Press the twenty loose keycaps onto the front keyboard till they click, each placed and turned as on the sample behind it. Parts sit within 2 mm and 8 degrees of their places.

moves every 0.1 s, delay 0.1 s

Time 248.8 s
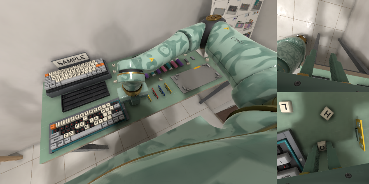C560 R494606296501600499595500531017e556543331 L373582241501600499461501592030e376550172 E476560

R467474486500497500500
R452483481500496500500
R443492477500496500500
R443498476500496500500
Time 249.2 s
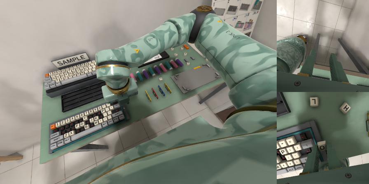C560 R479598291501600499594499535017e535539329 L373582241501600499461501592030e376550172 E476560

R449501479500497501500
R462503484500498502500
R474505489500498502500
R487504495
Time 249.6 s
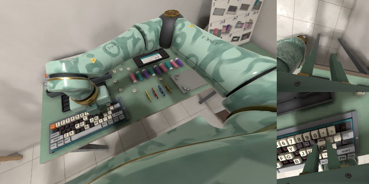C560 R461598284502600499592499539017e521539323 L374582241501600499461501592030e376550173 E476560

hold
hold
hold
R500502501
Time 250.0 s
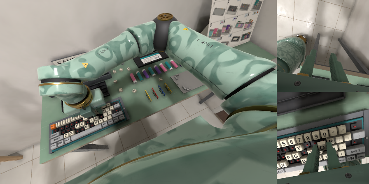C560 R458599282500600499592500540017e518540322 L373582241501600499461501592030e376550172 E476560

R500505501
R500506501
R501504500500500500510
R501502500500500500505
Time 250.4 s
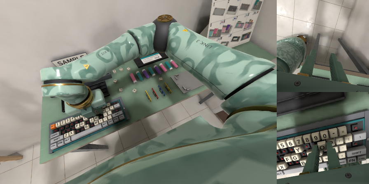C560 R458601283501600499592500540017e518541322 L374582241501600499461501592030e376550172 E476560

hold
hold
R500499500
R499495502
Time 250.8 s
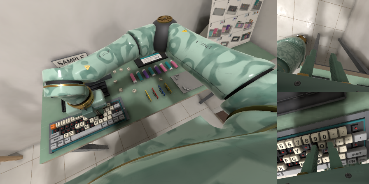C560 R458602283501600499592500540022e518541322 L374582241501600499461501592030e376550172 E476560

R498493503500500500478
hold
R500500501
R500503500
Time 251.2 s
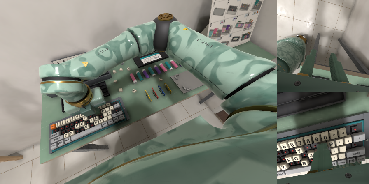C560 R457600284501600499592500540000e518540322 L374582241501600499461501592030e376550172 E476560

R500505500
R500508500
R501510500
R501510500
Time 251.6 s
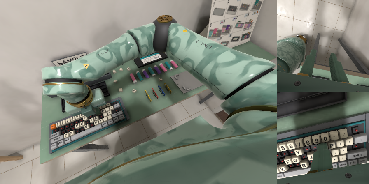C560 R457602284500600499592500540000e518541322 L373582241501600499461501592030e376550173 E476560

hold
hold
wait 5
R501502500
R502496501500499499523
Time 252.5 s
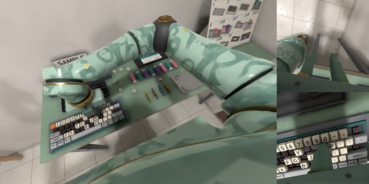C560 R457602284500600499592500540000e518541322 L373582241501600499461501592030e376550173 E476560

R512490509500496500500
R524487519500491500500
R538491530500486500500
R547496538500481500500
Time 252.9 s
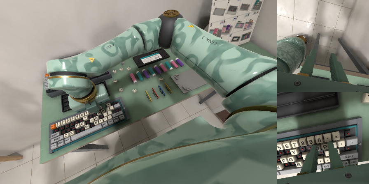C560 R464598289501600499588500548023e528537327 L373582241501600499461501592030e376550172 E476560

R552499541500478500500
R553500542500476499500
R548504538500477499500
R542509533500480499500
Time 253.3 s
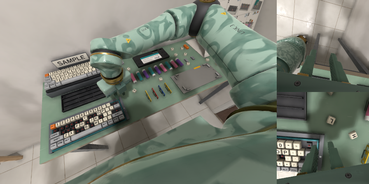C560 R482598303500600499572500570023e548533332 L373582241501600499461501592030e376550172 E476560

R529514523500486499500
R516515513500491500500
R506511505
hold
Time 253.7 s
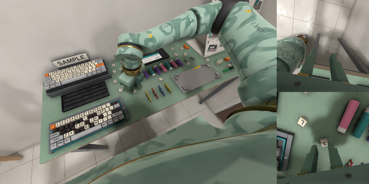C560 R495603314500600499554501584023e564534331 L373582241501600499461501592030e376550172 E476560

hold
hold
R503508498
R505515496501501499500
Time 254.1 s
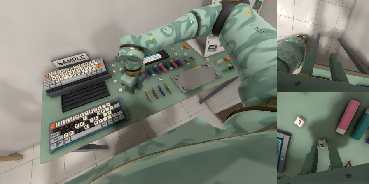C560 R495604314500600499554501584023e564534331 L373582241501600499461501592030e376550172 E476560

R505514497
R502507499
hold
hold
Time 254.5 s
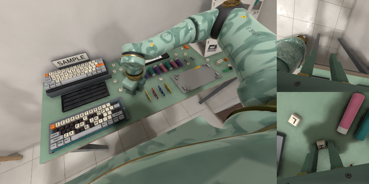C560 R497609313501600500555500584023e564536331 L374582241501600499461501592030e376550172 E476560

R500499500500500501491
hold
R500500499500500500500
hold
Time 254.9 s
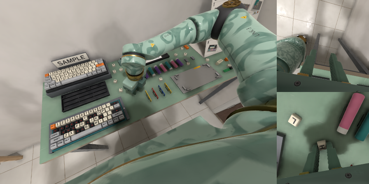C560 R497609313500600500555500584017e564537331 L373582241501600499461501592030e376550172 E476560

R500500500500500500495
hold
hold
R499491498
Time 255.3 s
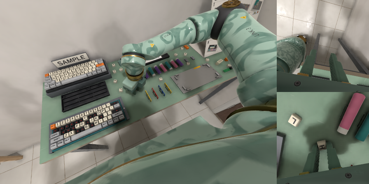C560 R497609313501600500555500584017e564537331 L373582241501600499461501592030e376550172 E476560

R497483496500502500500
R489476491500513500500
R480474484500527500500
R470481476500540500500
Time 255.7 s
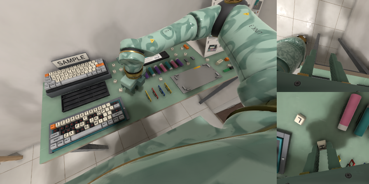C560 R494602311500600500565500576017e560534332 L373582241501600499461501592030e376550172 E476560

R462490469500548500500
R458497466500551500500
R458499466500552500500
R458500466500552501500
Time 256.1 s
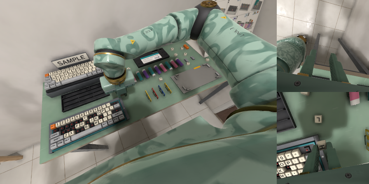C560 R480598300501600500596499527017e544538331 L374582241501600499461501592030e376550172 E476560

R458499466500553501500
R458500466500552501500
R459500466500551501500
R462501468500548501500
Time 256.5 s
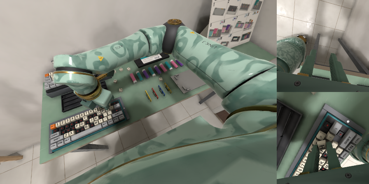C560 R462598287501600500589499454017e523546324 L374582241501600499461501592030e376550172 E476560

R467501473500543500500
R475503480500531500500
R483504487501519501500
R492503493501509501500
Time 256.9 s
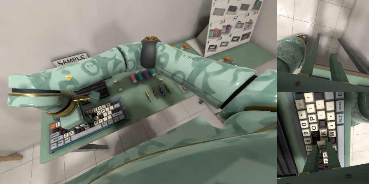C560 R447599275502600499545499410017e507552312 L374582241501600499461501592030e376550173 E476560

hold
hold
R500500500
R500500500
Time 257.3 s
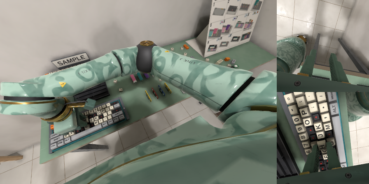C560 R446599274501600500540500408017e506552311 L374582241501600499461501592030e376550172 E476560

hold
R501502500
R500505500
R500505500
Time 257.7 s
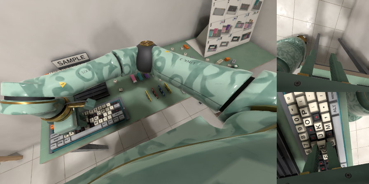C560 R446600274501600500540500408017e506552311 L374582241501600499461501592030e376550172 E476560

R500504500500500501510
R500502500500500501505
R501500500
R503496501
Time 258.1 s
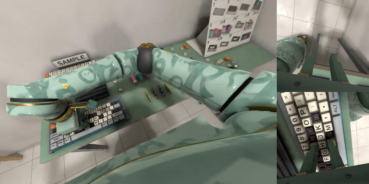C560 R445602274500600500540500408022e507554311 L373582241501600499461501592030e376550172 E476560

R505493502500500500478
R504495501
R502500500
R501503499
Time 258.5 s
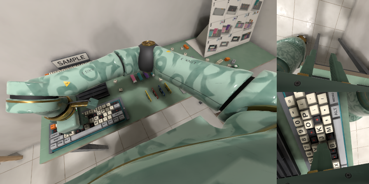C560 R447600274500600500540500408000e508553312 L373582241501600499461501592030e376550172 E476560

R500505500
R500508500
R500510500
R501511500
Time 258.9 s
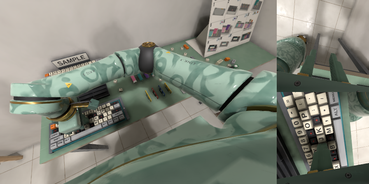C560 R447602274500600500540500408000e508554312 L373582241501600499461501592030e376550173 E476560

hold
hold
R501503500
R502496502500499499523
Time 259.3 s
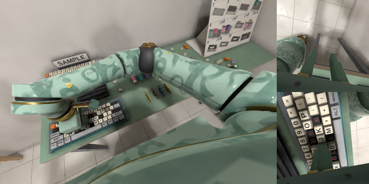C560 R447602274500600500540500408000e508554312 L373582241501600499461501592030e376550173 E476560

R510491512500492499500
R519488525500481500500
R530491539500469500500e537487529
R538495549500458500500
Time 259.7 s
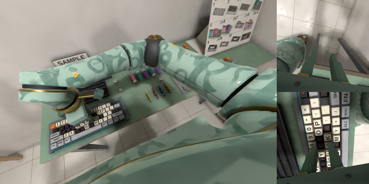C560 R452598281500600500556500417023e512551316 L373582241501600499461501592030e376550173 E476560

R542499554500452500500
R542500554500449499500
R539503549500452499500
R533508543500457499500
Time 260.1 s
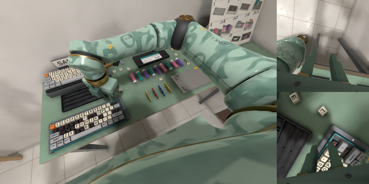C560 R469598302500600500596500472023e534543328 L374582241501600499461501592030e376550172 E476560

R523514529500469499500
R513516517500481500500
R506511507500491500500
hold
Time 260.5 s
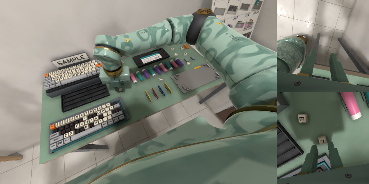C560 R478604313500600499599500511023e547541331 L374582241501600499461501592030e376550172 E476560

hold
hold
hold
R500508499
R499515499
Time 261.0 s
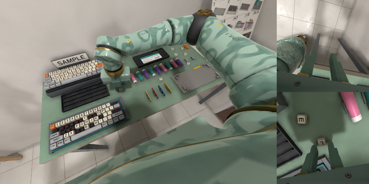C560 R478605313501600499599500512023e548542331 L374582241501600499461501592030e376550172 E476560

R500514499
R500507499
hold
R500500500
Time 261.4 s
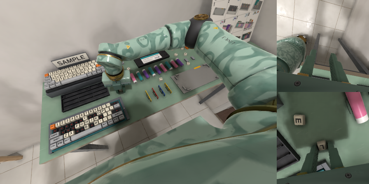C560 R478609313501600499599499512023e547544331 L374582241501600499461501592030e376550172 E476560

R500500500500500500491
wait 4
R500499500500500500495
hold
hold
hold
